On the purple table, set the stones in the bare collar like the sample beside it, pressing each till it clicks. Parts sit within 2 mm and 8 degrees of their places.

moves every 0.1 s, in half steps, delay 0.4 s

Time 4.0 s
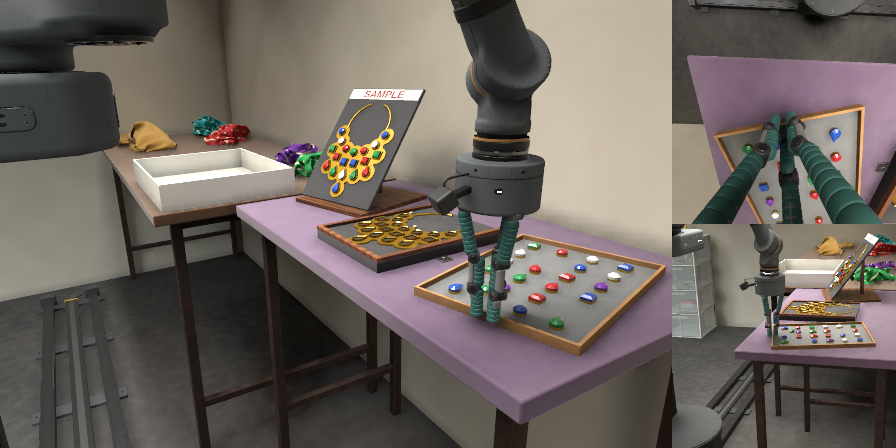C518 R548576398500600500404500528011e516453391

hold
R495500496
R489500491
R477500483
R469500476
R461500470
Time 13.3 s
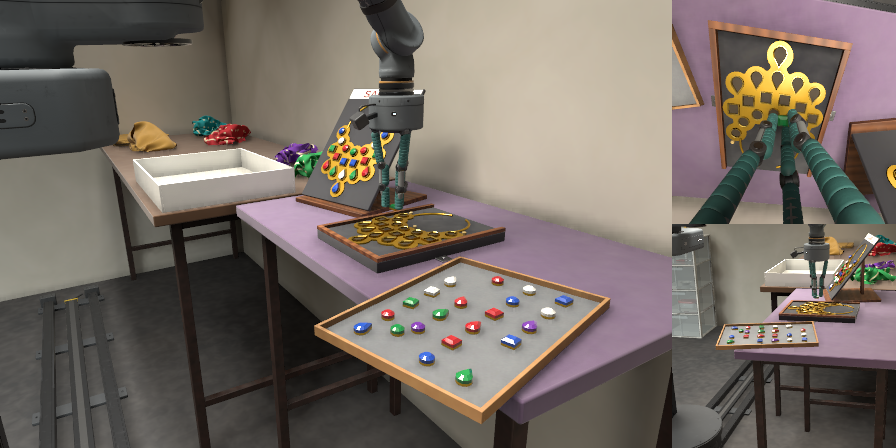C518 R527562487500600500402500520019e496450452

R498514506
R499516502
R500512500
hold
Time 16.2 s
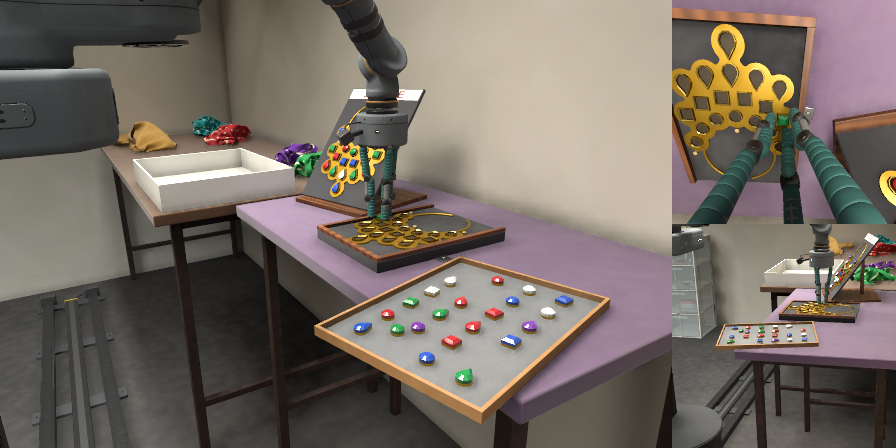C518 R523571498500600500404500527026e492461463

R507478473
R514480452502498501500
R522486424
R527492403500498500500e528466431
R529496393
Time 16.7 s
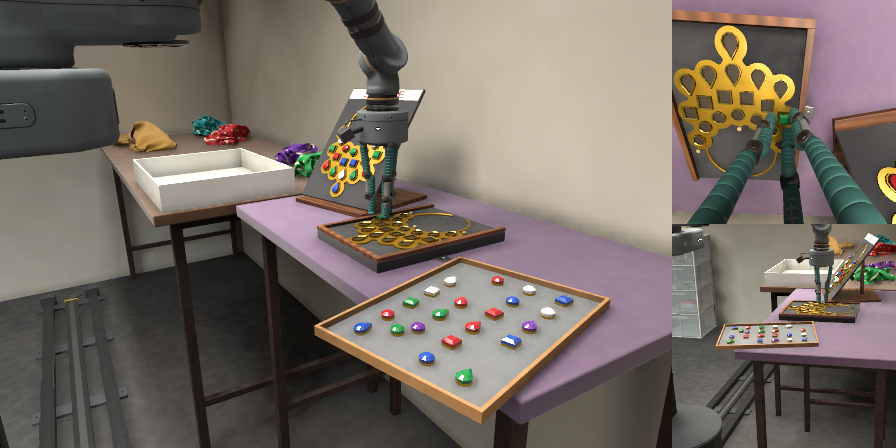C518 R523568497500600500404500527028e493458461

R527498392
R528500395499498502500
R528500395
R529500393
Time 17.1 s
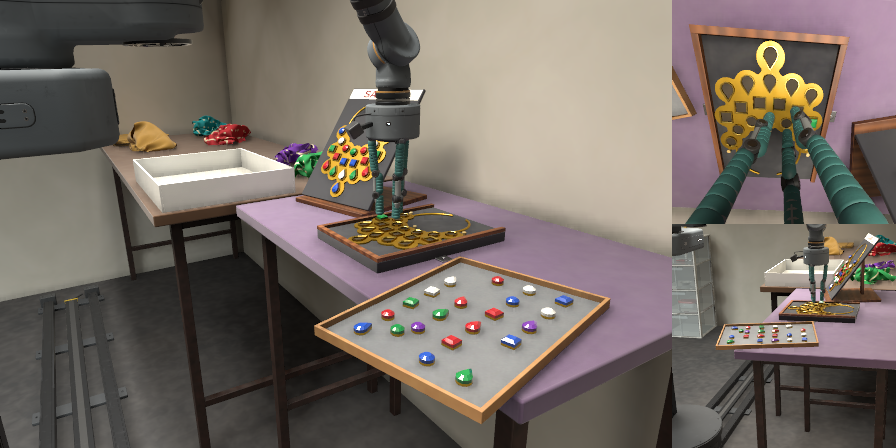C518 R528566480500600500403500525031e499450447

R531500393500498500500
R529500393
R529500393
R531504393498498499500
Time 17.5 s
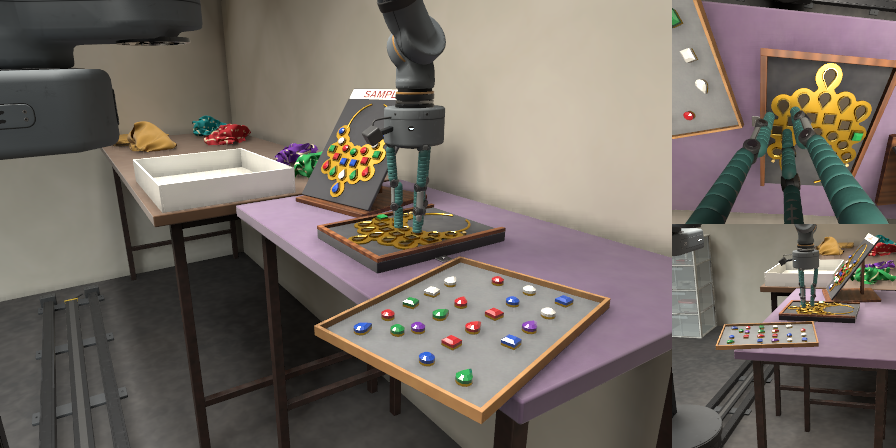C518 R534566457500600501403500524031e505445432

R531510393
R528516395499498502500
R527520396499498502500
R527520407500498500500
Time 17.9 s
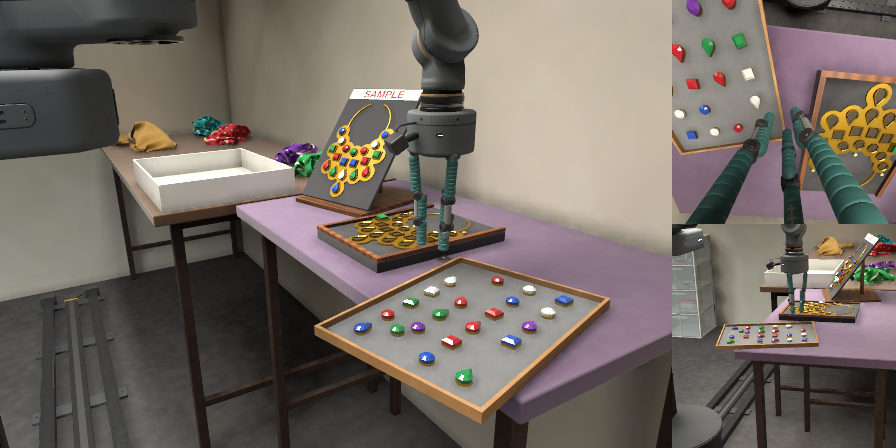C518 R541566433500600501403500523031e511444416

R523518421
R516514444
R508508466498498499500
R505504485
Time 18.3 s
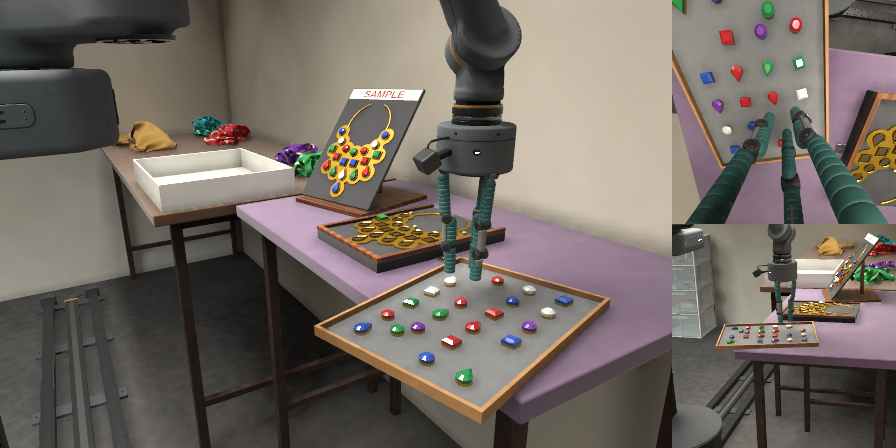C518 R547569411499600500402499521031e516447400

R502500494
R501500498
hold
hold
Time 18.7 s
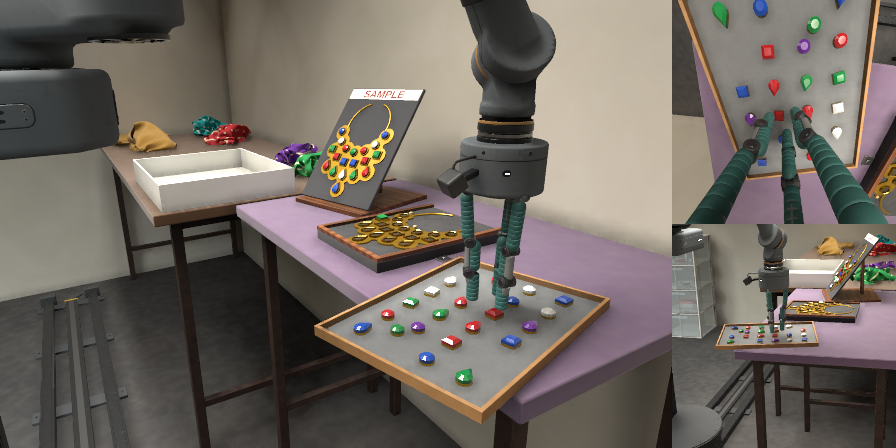C518 R550572400499600500402499520031e517449394

hold
hold
R502510501
R503520499
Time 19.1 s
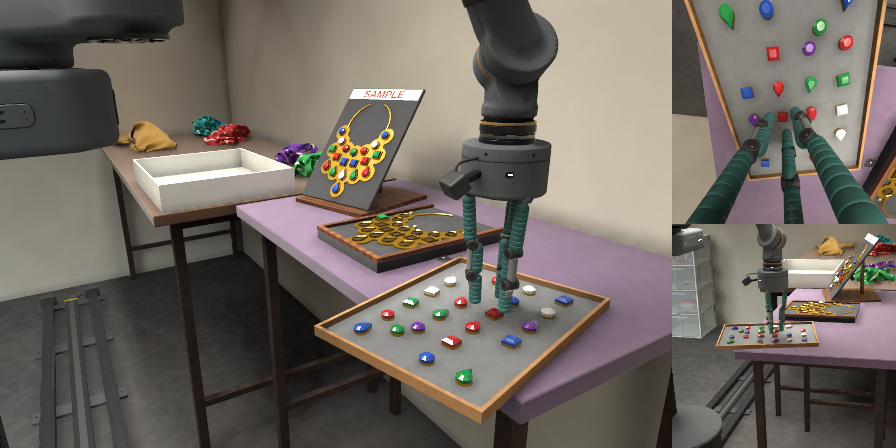C518 R550572399500600500402500520031e517449394

R501520498
R500514500
hold
hold
R501500498500500500484
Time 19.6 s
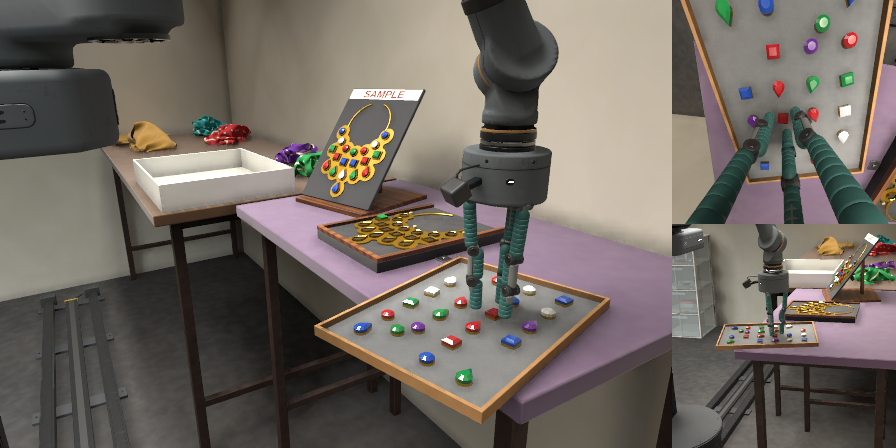C518 R550575399500600500402500520031e518451394

hold
hold
hold
hold
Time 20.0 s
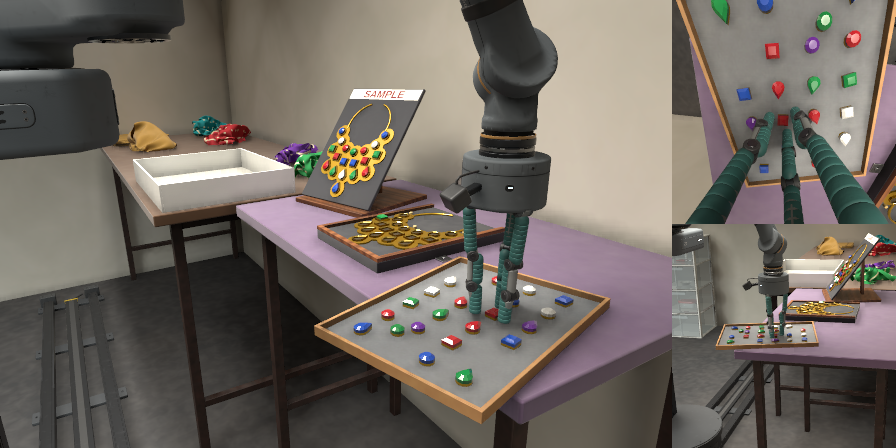C518 R550576399500600500402500520031e518453394

hold
R499500502500500500493
hold
hold
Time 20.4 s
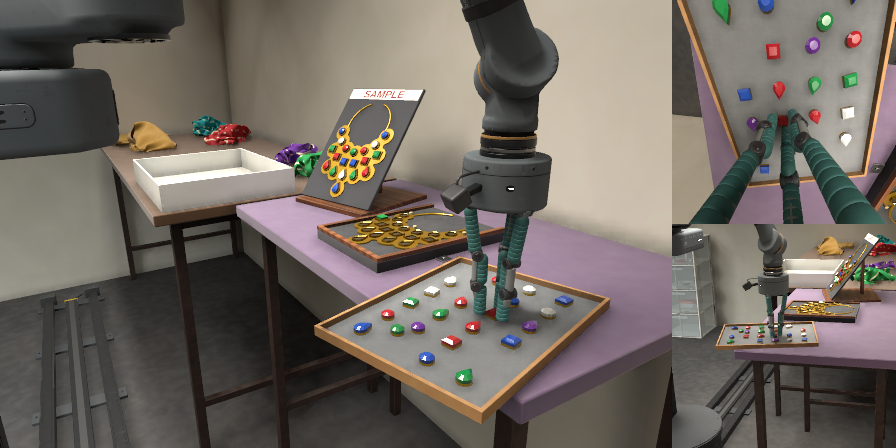C518 R550576399500600500402500520020e518453394

hold
R499476502
R499454508
R492450525
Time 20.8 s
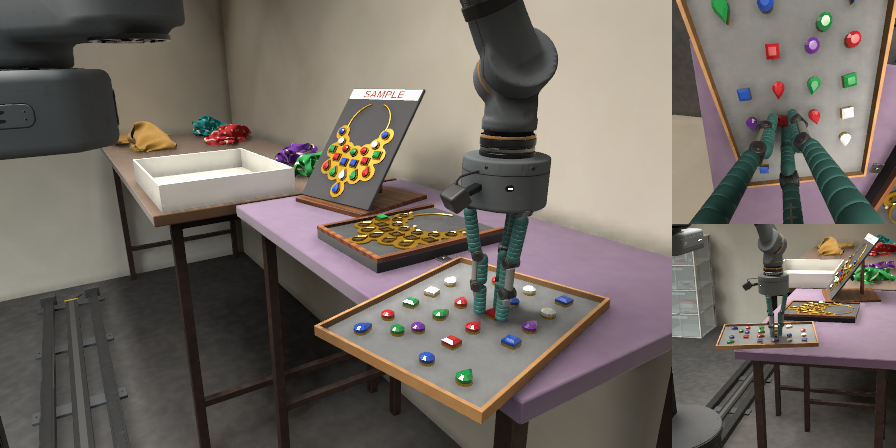C518 R550576399500600500402500520019e518453394

R485458546
R477470573500502500500
R471482592
R466492603500502500500
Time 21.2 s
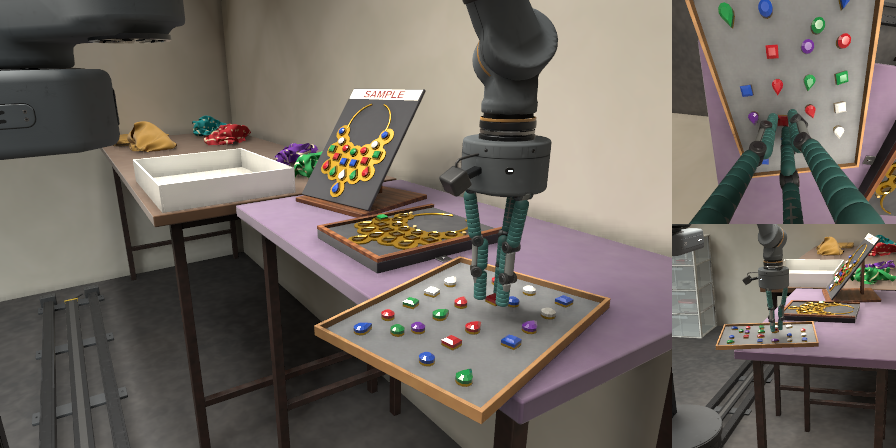C518 R550568401500600500402500520019e516446395

R468498604
R467500601499502502500
R467500601
R469500602500502500500
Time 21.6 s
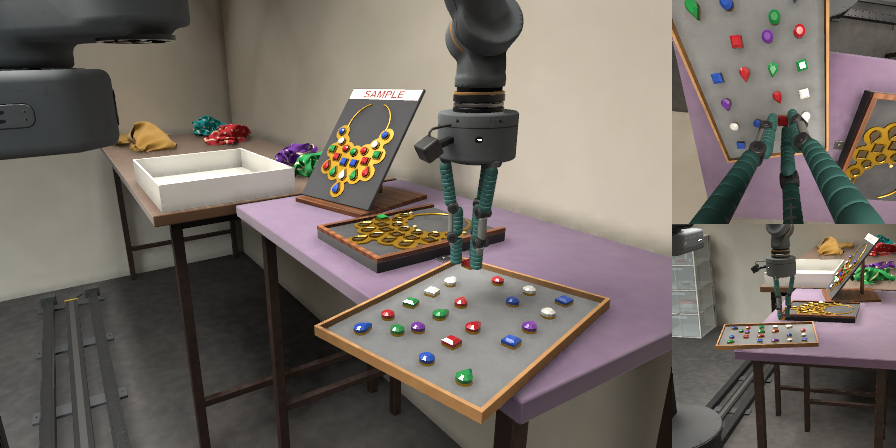C518 R545564417500600500402500521019e513442404

R468500604
R467500601
R467500601502502501500
R469500602e472520560
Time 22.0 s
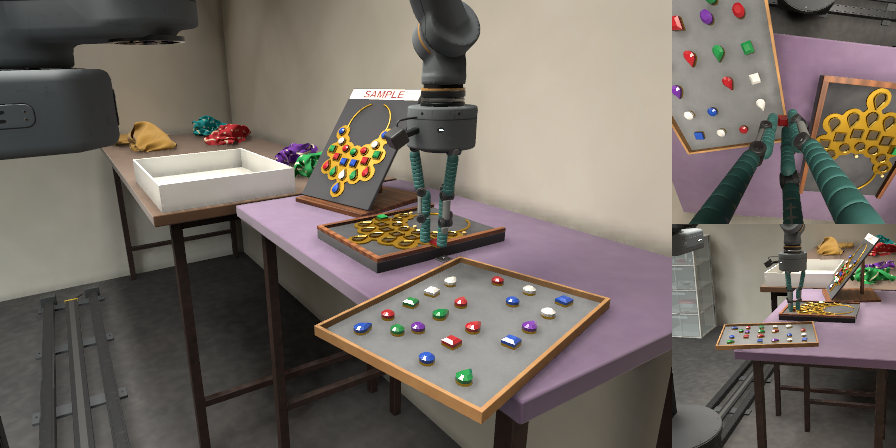C518 R537564442500600499403500523019e507442425

R468500604
R466500603501502498500
R468502599
R475504583500502500500
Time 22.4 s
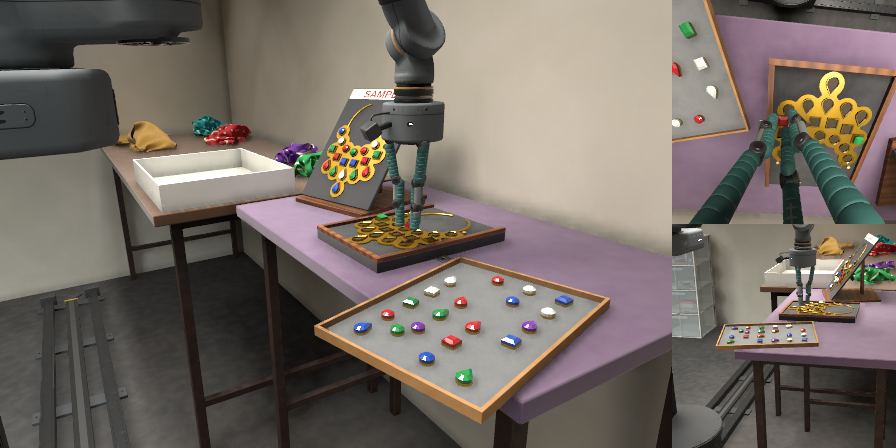C518 R531564462499600500403499524019e503444437

R484506558502502501500
R492508534
R495512517
R499516508
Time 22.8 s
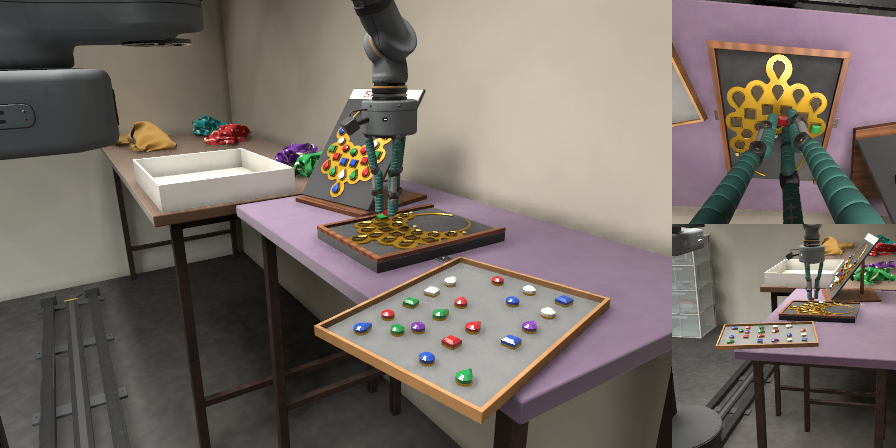C518 R523564483500600499403500525019e496448451

R501516503
R501510498500502500500
hold
hold
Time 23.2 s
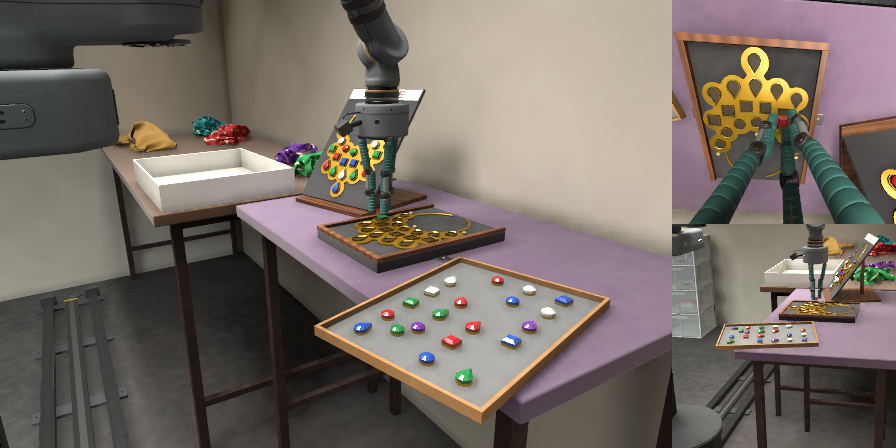C518 R522567490499600500403499526019e493453457

R500500500
R500502500
R500508500
R500514500
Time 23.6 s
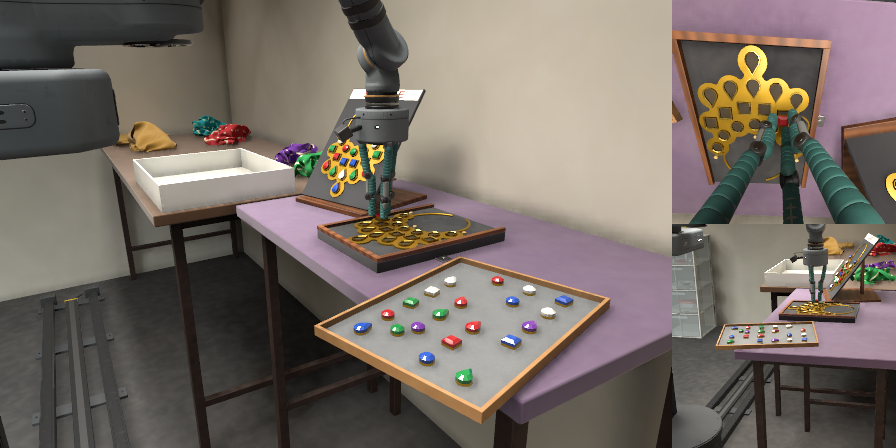C518 R522568490499600500404499527019e494454457

R500516500
R500516500
R500518500
R500520500
R498522499
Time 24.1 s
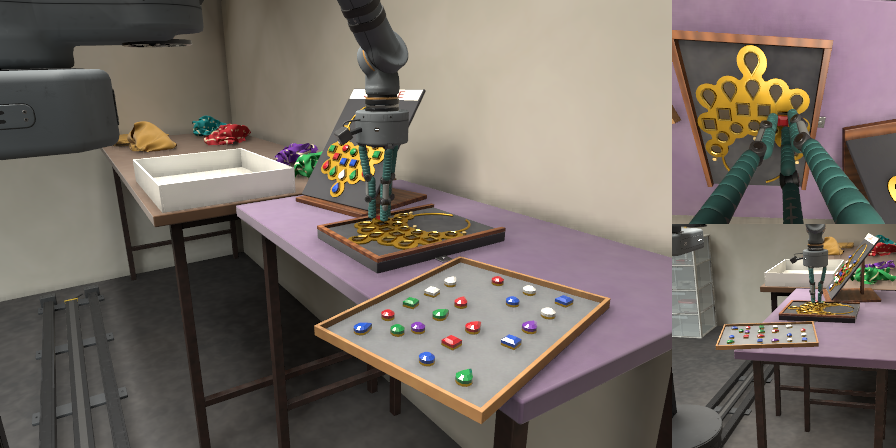C518 R522570490499600500404499527019e494456457

hold
hold
R500510500497500501508
R500502500497500501510
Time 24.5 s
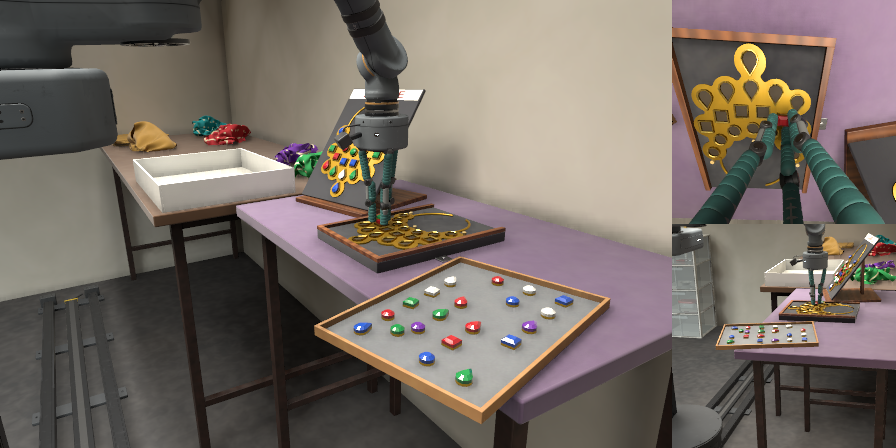C518 R522571490500600501404500527019e494457458

R500500500497500501506
R498498499500500500500
hold
hold
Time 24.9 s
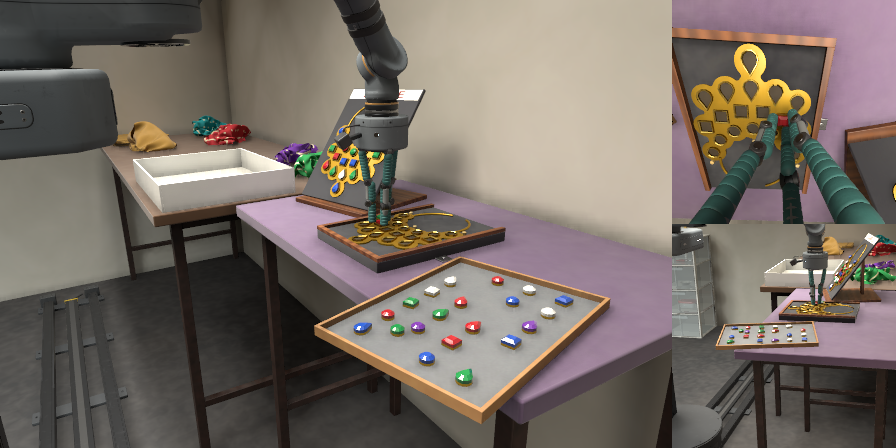C518 R522571490500600500404500527021e494457458

hold
hold
hold
R503490497
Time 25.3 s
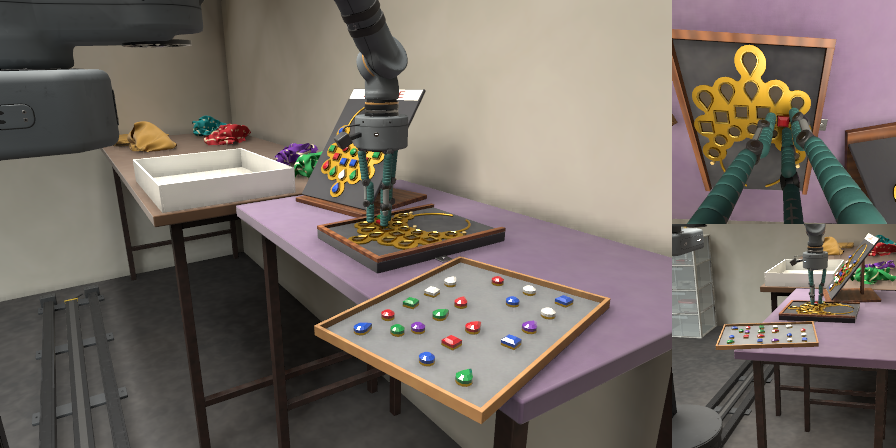C518 R521571490500600500404500527026e494457458

R505480493500500500505
R514476478
R526480459
R545488437500498500500
R555492419
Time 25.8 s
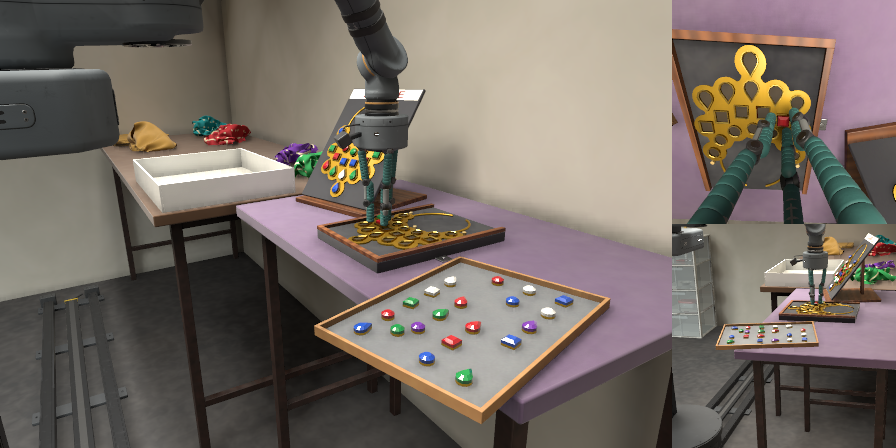C518 R522571490499600500404500527026e494456458

R559496410500498500500
R558498412500498500500
R560500412500496500500
R560502412
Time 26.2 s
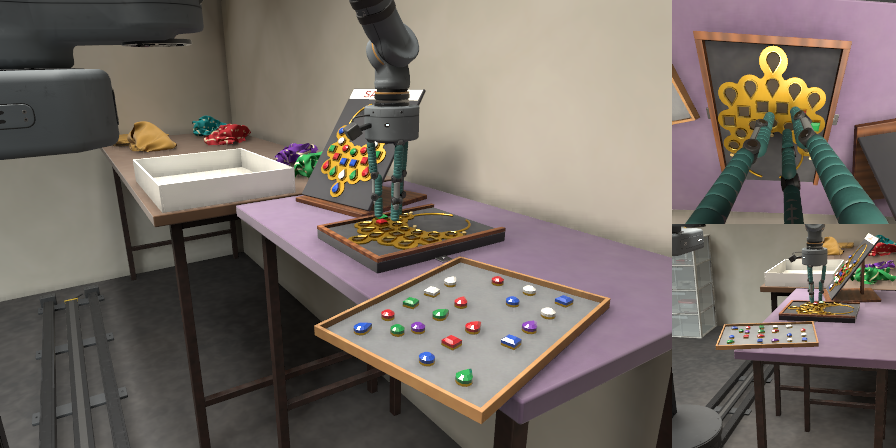C518 R529566479500600500403500526031e500451448

R559502410500498500500
R558500412500498500500
R560498412500498500500
R560500412
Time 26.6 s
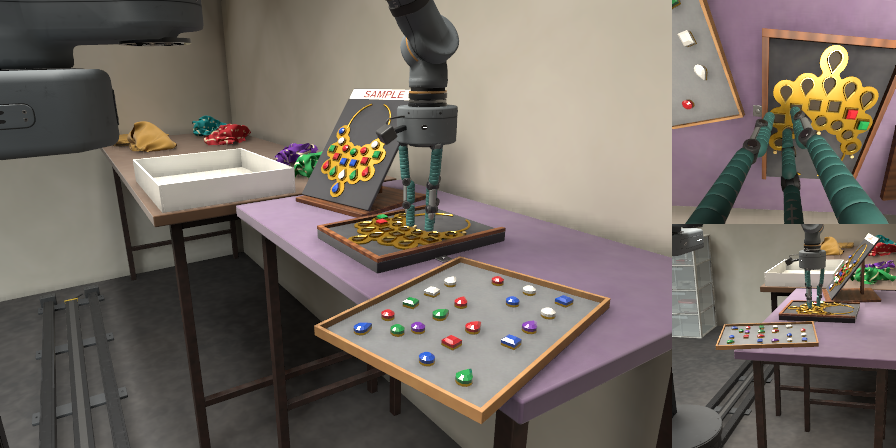C518 R540566462500600500403500524031e506451438

R560506411500498500500
R560510412500496500500
R560516412
R559520414499498497500
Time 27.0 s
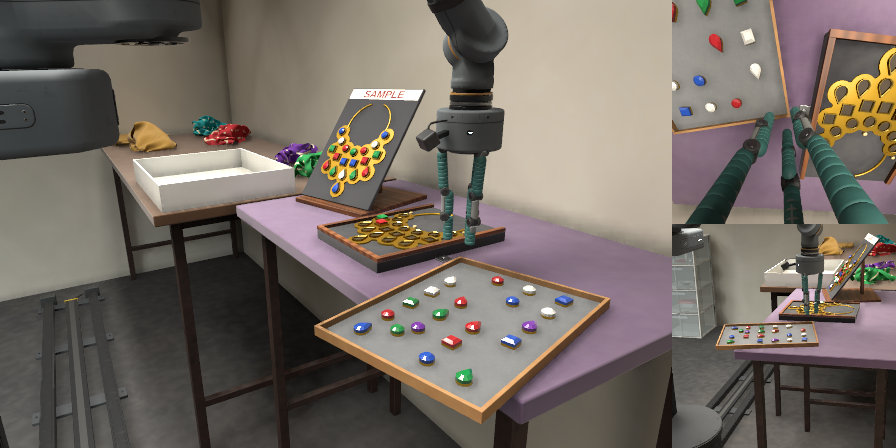C518 R554566441499600500403499522031e515454421

R553520423499498497500
R544518434501498498500
R532514455501498498500
R521510472
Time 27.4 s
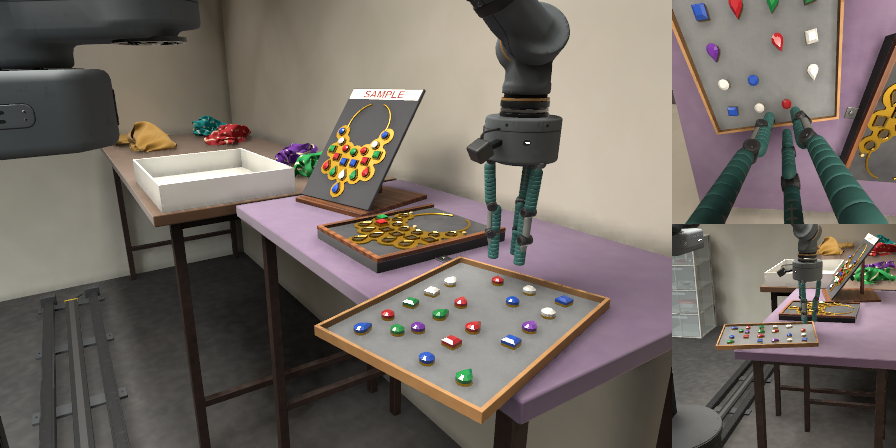C518 R567568421499600500402499520031e521463408

R512504488498498499500
hold
R503500499
hold
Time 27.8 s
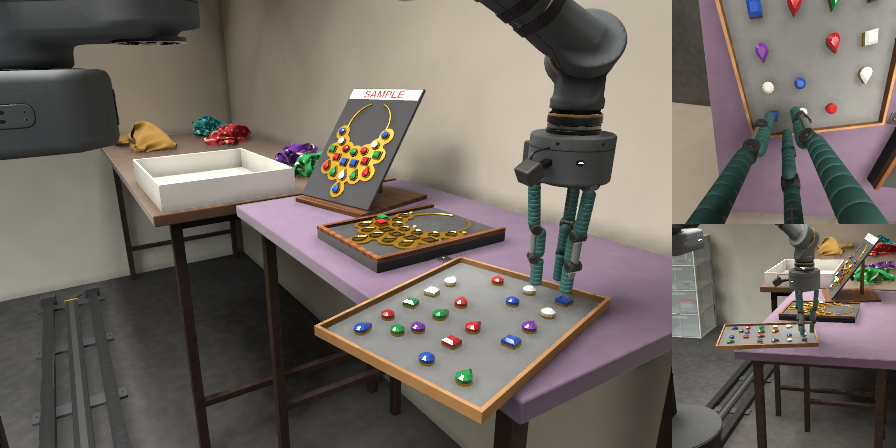C518 R575571409499600501402499519031e523472402

hold
hold
hold
R501510498
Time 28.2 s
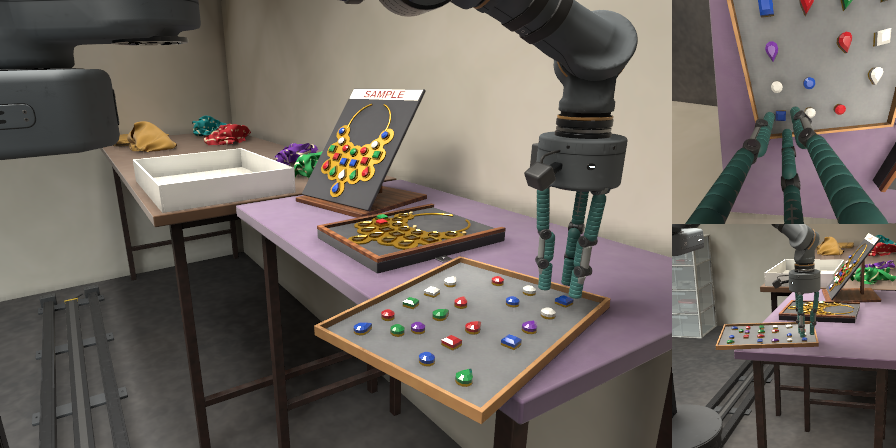C518 R576572407500600500402500518031e523475401

R501520494
R501520494
R501512498
hold
R500502500
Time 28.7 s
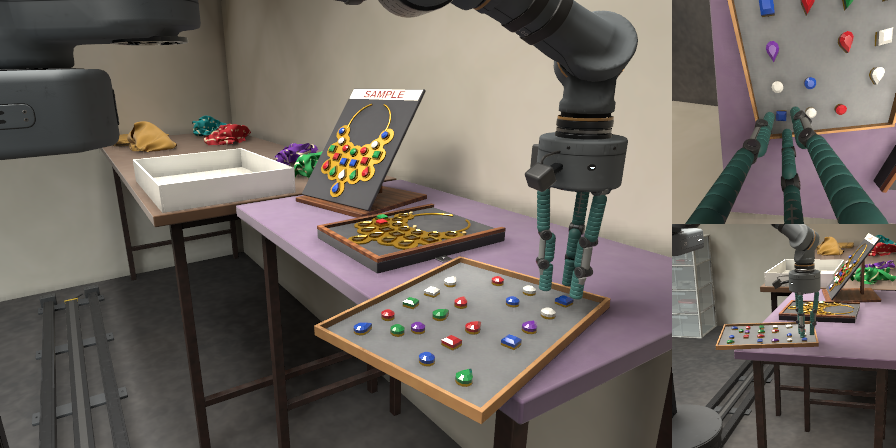C518 R576573407500600500402500518031e523477401

R501502498500500500484
hold
R500500500
hold
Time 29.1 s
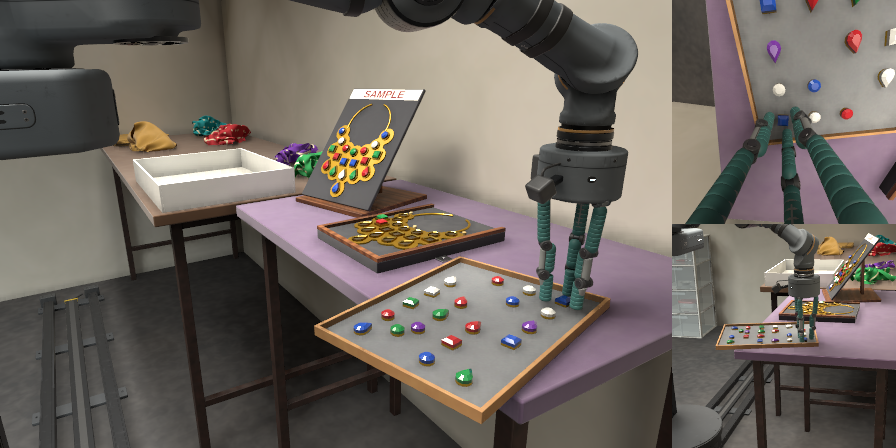C518 R577576406500600500402500518031e523479401

hold
hold
R500500500500500500493
R500500500500500500504
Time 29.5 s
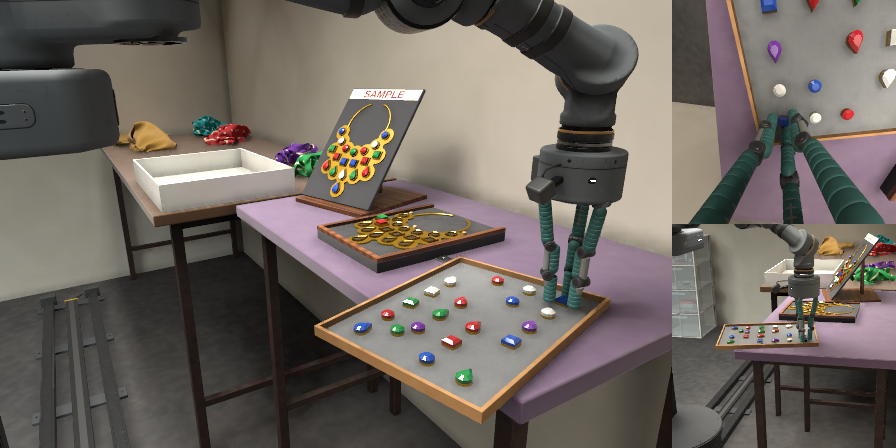C518 R577576406500600500402500518020e523479401

hold
hold
hold
hold
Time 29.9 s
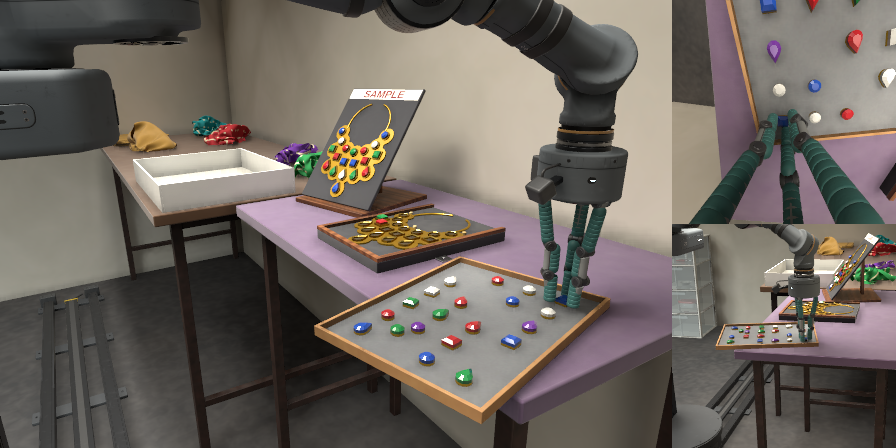C518 R577576406500600500402500518019e523479401

R499476502
R495454507
R484448521
R471458537500502500500
R457470560500504500500
R443482576499504502500
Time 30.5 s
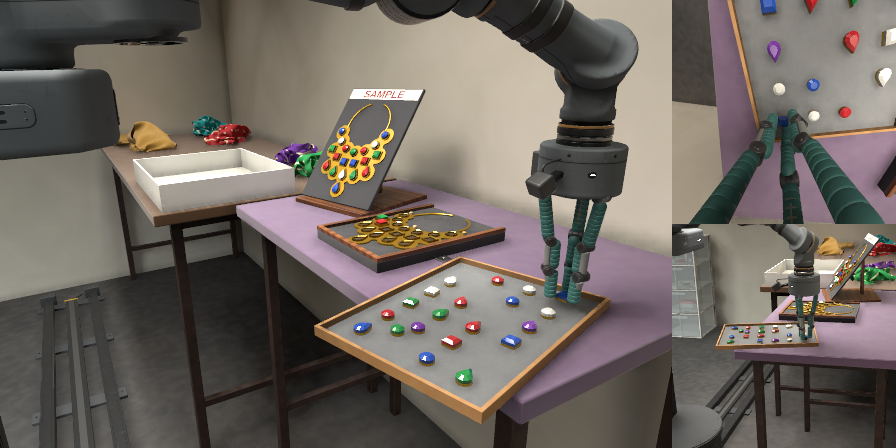C518 R577571407500600500402500518019e523473401

R437492584
R437496584499502502500e475466552
R437500584499504502500e473474553
R438500582e472478555
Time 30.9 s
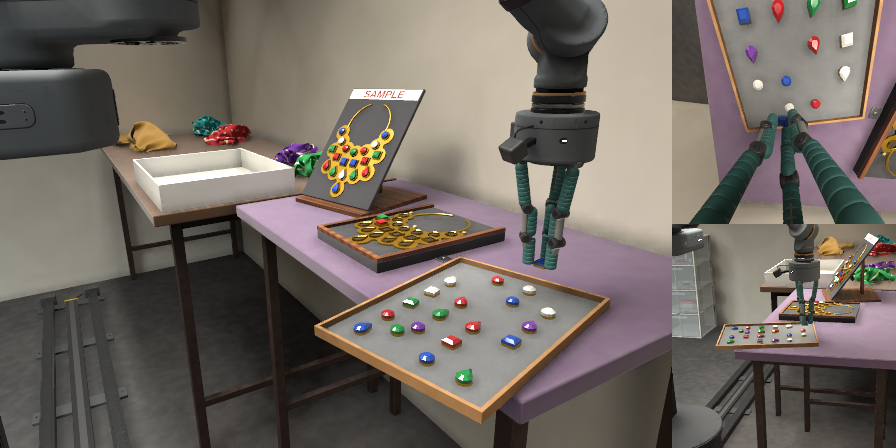C518 R568564419501600500402500520019e520457408

R439500585501502503500
R441500586502502501500
R439500585500504500500
R437498584
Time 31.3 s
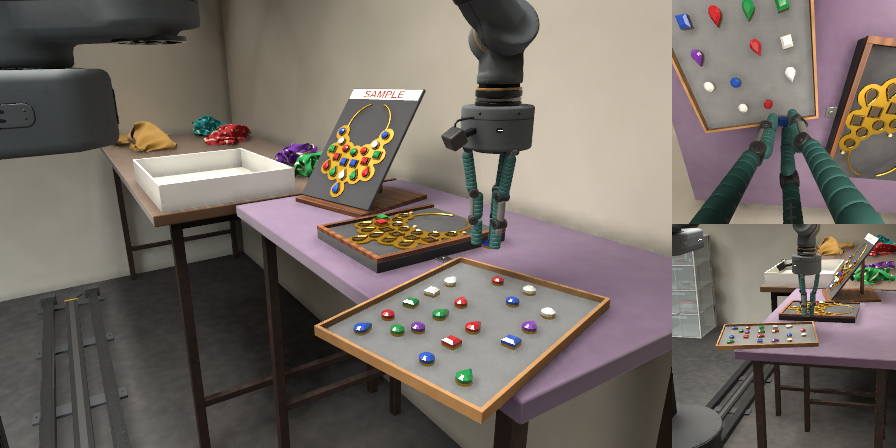C518 R555564437500600499402500522019e514451420

R438500582499502502500
R440502583499502502500
R441500586500504500500
R443500582
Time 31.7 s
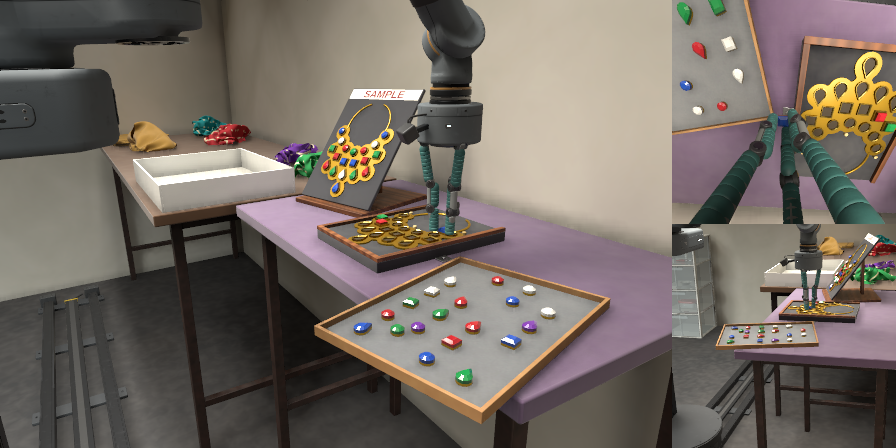C518 R541564456500600500403500524019e507448433

R452502566502502501500
R463506550502502501500
R481510529
R491514516500502500500
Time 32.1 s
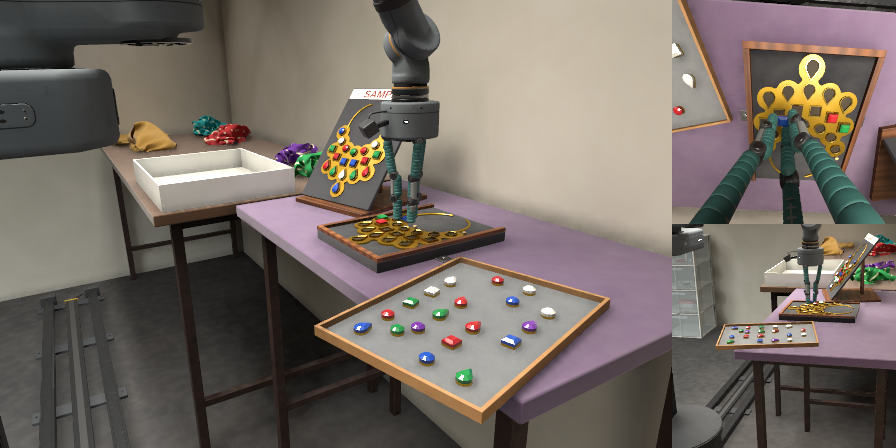C518 R529564474500600499404500526019e499447447

R496516505
R499516502
hold
hold
